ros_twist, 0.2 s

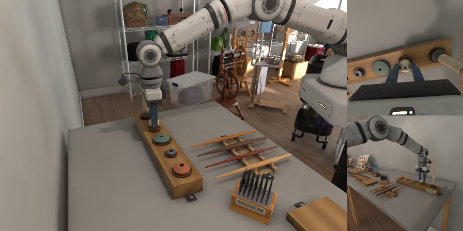R 765 197 882, 0 0 -100, 27 -96 0, 34. Camera 652 905 1258, 6 -89 -45, -100 -5 -3

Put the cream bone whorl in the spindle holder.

twist: {linear: {x: 0.003, y: 0.001, z: -0.007}, angular: {x: 0.00, y: 0.00, z: 0.00}}
gripper: {position: 0.001}
